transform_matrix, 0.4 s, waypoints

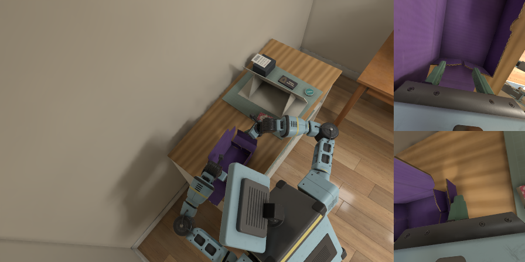R 565 -311 93, 53 26 -80, 18 -96 -20, 0. L 501 -13 77, 5 -15 -99, -98 -18 -2, 63. Base. Camera 122 207 1562, 41 -20 -89, -68 -72 -16
right matrix: 0.827 0.176 0.534 0.565 0.034 -0.964 0.264 -0.311 0.561 -0.200 -0.803 0.093; gripper: 0.000
left matrix: 0.174 -0.984 0.046 0.501 -0.973 -0.179 -0.147 -0.013 0.153 -0.020 -0.988 0.077; gripper: 0.063
base: 0.000 0.000 0.000

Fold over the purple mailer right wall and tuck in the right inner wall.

right matrix: 0.760 0.184 0.623 0.559 0.133 -0.983 0.129 -0.273 0.636 -0.015 -0.771 0.111; gripper: 0.040
left matrix: 0.180 -0.983 0.029 0.502 -0.974 -0.183 -0.137 -0.011 0.140 -0.003 -0.990 0.063; gripper: 0.065
